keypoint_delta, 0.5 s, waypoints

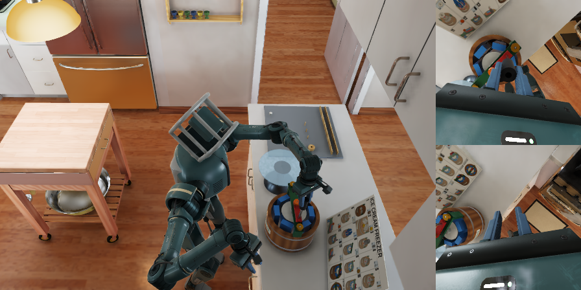R 129 1157 498, 40 91 -15, -62 15 -77, 28. L 347 1142 756, 7 99 -12, -86 0 -51, 27. Base. Camera 1507, 0 73 68, 100 0 0

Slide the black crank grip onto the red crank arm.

R500500500 L500527499501500505494500499 B500500500
